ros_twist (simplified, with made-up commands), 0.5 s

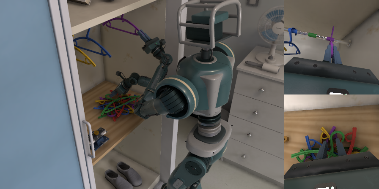R 650 -65 78, 70 21 -68, 28 -96 -1, 28. L 463 -126 517, 81 -1 58, -2 -100 0, 5. Base. Camera -388 1065 1084, 48 -68 -55, -82 -57 -1

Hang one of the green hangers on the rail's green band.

right_twist: {linear: {x: 0.004, y: 0.009, z: -0.042}, angular: {x: 0.00, y: -0.02, z: -0.02}}
right_gripper: {position: 0.028}
left_twist: {linear: {x: 0.079, y: 0.002, z: -0.048}, angular: {x: 0.01, y: -0.01, z: 0.00}}
left_gripper: {position: 0.000}
cmd_vel: {linear: {x: 0.000, y: 0.000}, angular: {z: 0.000}}
